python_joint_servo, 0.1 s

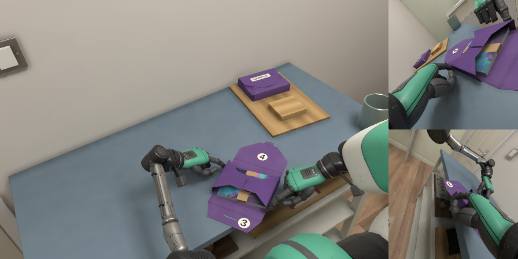R joints 43 58 -58 129 68 -41 -12, 378 -32 -2, 8 24 -97, 34 91 25, 0, tips 33 78 95, 29 109 121, 5 40 64, -10 38 58, -22 37 54. L joints 54 24 -25 64 84 -83 -70, 593 132 0, 3 -26 -97, -12 96 -26, 0, tips 33 -78 94, 28 -110 121, 5 -40 64, -10 -38 59, -22 -37 55. Torso joints 219. Base. Camera -66 415 822, 70 -28 -66, -43 -90 -8
right.servo_j([0.748, 1.020, -1.008, 2.255, 1.186, -0.723, -0.207])
right.gripper.move(0.000)
right.move_thumb(0.033, 0.078, 0.095)
right.move_index(0.029, 0.109, 0.121)
right.move_middle(0.005, 0.040, 0.064)
right.move_ring(-0.010, 0.038, 0.058)
right.move_little(-0.022, 0.037, 0.054)
left.servo_j([0.940, 0.416, -0.445, 1.124, 1.470, -1.452, -1.228])
left.gripper.move(0.000)
left.move_thumb(0.033, -0.078, 0.094)
left.move_index(0.028, -0.110, 0.121)
left.move_middle(0.005, -0.040, 0.064)
left.move_ring(-0.010, -0.038, 0.059)
left.move_little(-0.022, -0.037, 0.055)
torso.move(0.219)
base.move(0.000, 0.000, 0.000)

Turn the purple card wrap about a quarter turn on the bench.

right.servo_j([0.770, 0.920, -1.038, 2.245, 1.072, -0.770, -0.110])
right.move_thumb(0.034, 0.078, 0.095)
right.move_middle(0.006, 0.040, 0.064)
right.move_little(-0.023, 0.037, 0.055)
left.servo_j([0.985, 0.353, -0.478, 1.065, 1.455, -1.455, -1.258])
left.move_thumb(0.033, -0.079, 0.094)
left.move_index(0.029, -0.110, 0.121)
left.move_middle(0.005, -0.040, 0.065)
